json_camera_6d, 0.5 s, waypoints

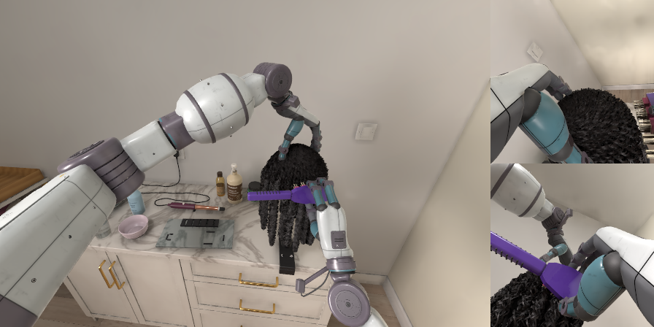R 189 91 592, -9 -49 87, 1 -87 -49, 53, tips 21 20 153, 30 93 155, 5 93 155. L 179 -41 684, 0 88 48, -88 22 -42, 119, tips 22 13 150, 30 -128 154, 6 -131 154. Base. Head 6 29. Camera 751, 0 -88 -48
{"right": {"position": [0.189, 0.091, 0.592], "rotation": [-0.996, 0.030, -0.082, 0.014, -0.870, -0.494], "gripper": 0.053, "thumb": [0.021, 0.020, 0.153], "index": [0.030, 0.093, 0.155], "middle": [0.005, 0.093, 0.155]}, "left": {"position": [0.179, -0.041, 0.684], "rotation": [0.473, 0.422, -0.773, -0.881, 0.222, -0.417], "gripper": 0.119, "thumb": [0.022, 0.013, 0.150], "index": [0.030, -0.128, 0.154], "middle": [0.006, -0.131, 0.154]}, "base": [0.000, 0.000, 0.000], "head": [0.098, 0.498]}

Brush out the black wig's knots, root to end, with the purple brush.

{"right": {"position": [0.188, 0.089, 0.598], "rotation": [-0.996, 0.030, -0.084, 0.016, -0.870, -0.493], "gripper": 0.038, "thumb": [0.026, 0.070, 0.137], "index": [0.029, 0.058, 0.145], "middle": [0.006, 0.073, 0.149]}, "left": {"position": [0.177, -0.033, 0.689], "rotation": [0.481, 0.418, -0.770, -0.876, 0.225, -0.426], "gripper": 0.107, "thumb": [0.025, 0.009, 0.152], "index": [0.029, -0.112, 0.157], "middle": [0.006, -0.128, 0.155]}, "base": [0.000, 0.000, 0.000], "head": [0.097, 0.498]}
